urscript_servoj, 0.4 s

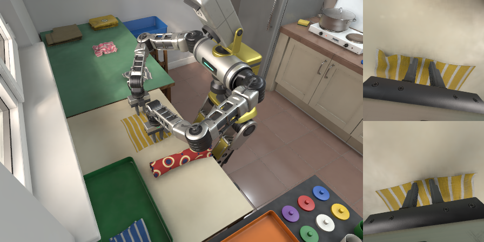R joints 73 53 -94 111 74 -77 -31, 392 -215 14, 0 0 -100, -100 -1 0, 27. L joints 77 16 -99 96 76 -80 -6, 389 7 14, 0 1 -100, 100 2 0, 27. Torso joints 375. Base. Camera 645 728 919, -33 -61 -72, -88 47 0
servoj([1.2666, 0.9259, -1.6332, 1.9375, 1.2833, -1.3525, -0.5346]) # right
rq_move(193) # right
servoj([1.3424, 0.2717, -1.7220, 1.6723, 1.3269, -1.3921, -0.1110]) # left
rq_move(193) # left
set_torso([0.375])
set_base([0.000, 0.000, 0.0000])

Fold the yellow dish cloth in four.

servoj([1.2634, 0.9196, -1.6348, 1.9371, 1.2781, -1.3512, -0.5269]) # right
rq_move(211) # right
servoj([1.3403, 0.2761, -1.7232, 1.6691, 1.3309, -1.3925, -0.1192]) # left
rq_move(211) # left
set_base([0.000, 0.000, 0.0001])
